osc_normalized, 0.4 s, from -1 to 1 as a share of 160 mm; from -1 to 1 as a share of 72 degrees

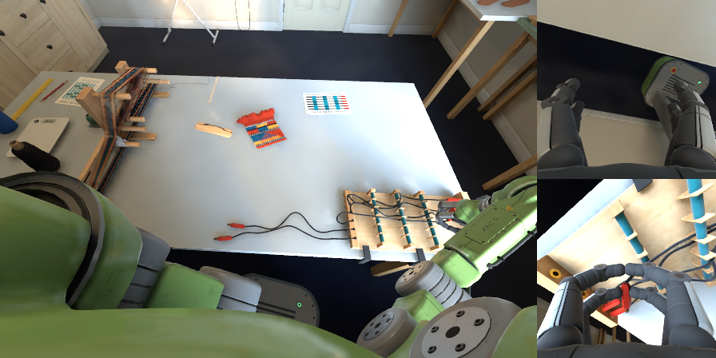R 456 -483 799, 13 3 -99, 35 93 7, 0, tips 18 -8 130, 18 5 131, -18 11 130, -18 -13 131. L 95 498 821, 0 0 -100, 37 -93 0, 126, tips 18 74 147, 18 -74 147, -18 -74 147, -18 74 147. Base. Camera 97 15 1467, 50 12 -86, 23 -97 0

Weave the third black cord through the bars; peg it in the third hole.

[0.032, -0.079, -0.001, 0.081, -0.016, -0.494, 1.00, 0.000, 0.000, 0.000, 0.000, 0.006, -0.001, 0.000, 0.000, 0.000, 0.000, 0.000, 0.000, 0.000, 0.000, 0.000, 0.000, 0.000, 0.000, -1.00, 0.000, 0.000, 0.000, 0.000, 0.000, 0.000, 0.000, 0.000, 0.000, 0.000, 0.000, 0.000, 0.000, 0.000, 0.000]
